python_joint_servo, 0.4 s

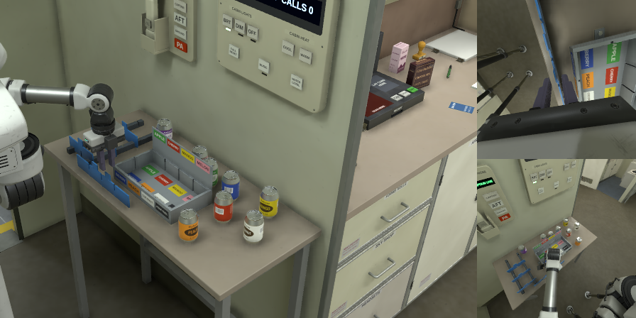R joints -98 100 83 132 79 88 47, 543 182 99, 1 1 -100, 99 14 1, 22. Torso joints 630. Base. Camera -32 -1253 1152, 49 67 -56, 82 -57 4
arm.servo_j([-1.713, 1.743, 1.454, 2.310, 1.379, 1.538, 0.824])
arm.gripper.move(0.022)
torso.move(0.630)
base.move(0.000, 0.000, 0.000)

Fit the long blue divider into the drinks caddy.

arm.servo_j([-1.710, 1.738, 1.472, 2.309, 1.394, 1.533, 0.818])
